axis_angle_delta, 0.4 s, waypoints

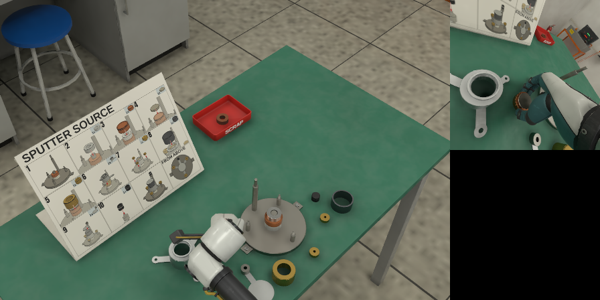R 578 -300 19, 0 0 -100, 71 -70 0, 38, tips 15 20 124, 24 73 126, 6 74 125, -10 40 61, -21 40 55. Base. Camera 35 178 1166, 50 -45 -74, -68 -73 -1

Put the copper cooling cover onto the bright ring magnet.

position: -0.2 -0.3 3.0; gripper: 2.3; thumb: 0.1 1.7 -0.3; index: -0.1 -1.0 -0.1; middle: 0.0 -0.8 -0.2; ring: 0.0 0.1 -0.3; little: 0.0 0.1 -0.3
base: 0.0 0.0 0.0
